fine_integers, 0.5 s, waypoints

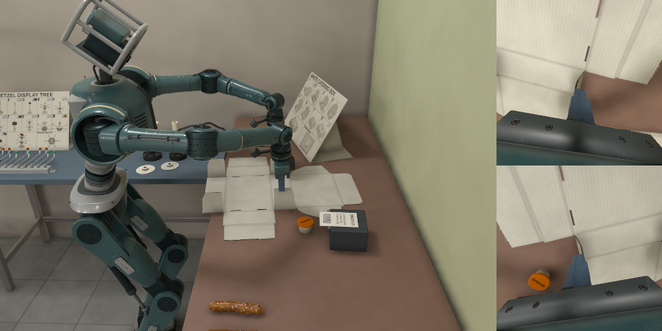R 580 -127 94, 2 9 -100, 3 100 9, 0. L 587 130 94, 0 -10 -99, 3 99 -10, 0. Base. Camera 438 -1432 872, 2 88 -47, 100 -5 -4
57966,-12666,9390,442,31197,1418,0,58696,12999,9377,464,31323,-1619,0,0,0,0

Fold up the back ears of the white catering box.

57926,-7534,2962,424,30779,5628,0,58516,7982,2936,487,30872,-5739,0,-17,8,3
